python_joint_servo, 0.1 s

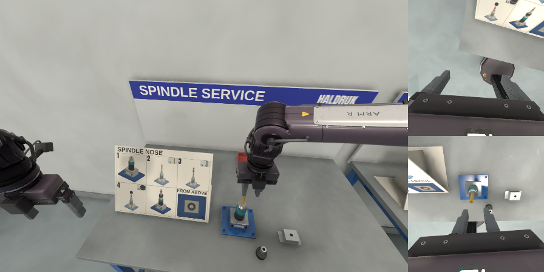R joints 120 39 -120 112 -72 17 -15, 449 -165 245, 0 0 -100, -8 -100 0, 32. L joints 1 131 0 127 -63 32 135, 362 364 313, 0 0 -100, 0 -100 0, 110. Torso joints 838. Base. Camera 143 0 713, 80 -3 -61, -3 -100 0
right.servo_j([2.099, 0.673, -2.089, 1.957, -1.259, 0.303, -0.263])
right.gripper.move(0.032)
left.servo_j([0.011, 2.287, 0.003, 2.214, -1.097, 0.563, 2.351])
left.gripper.move(0.110)
torso.move(0.838)
base.move(0.000, 0.000, 0.000)

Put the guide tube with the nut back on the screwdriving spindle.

right.servo_j([2.141, 0.767, -2.121, 2.092, -1.256, 0.273, -0.379])
left.servo_j([0.006, 2.288, 0.005, 2.211, -1.096, 0.562, 2.352])
